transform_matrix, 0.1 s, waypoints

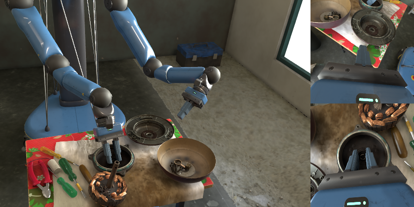R 772 89 32, 56 12 -82, 21 -98 0, 25. L 613 399 75, 41 -70 -59, -86 -51 1, 0. Camera 1623 -72 834, -79 28 -54, 28 96 8
right matrix: 0.802 0.213 0.558 0.772 0.176 -0.977 0.120 0.089 0.571 0.001 -0.821 0.032; gripper: 0.025
left matrix: 0.306 -0.861 0.406 0.613 -0.499 -0.508 -0.702 0.399 0.811 0.012 -0.585 0.075; gripper: 0.000

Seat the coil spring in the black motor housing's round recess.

right matrix: 0.803 0.208 0.558 0.772 0.173 -0.978 0.115 0.090 0.570 0.004 -0.822 0.051; gripper: 0.064
left matrix: 0.304 -0.861 0.408 0.613 -0.501 -0.509 -0.700 0.400 0.810 0.009 -0.586 0.075
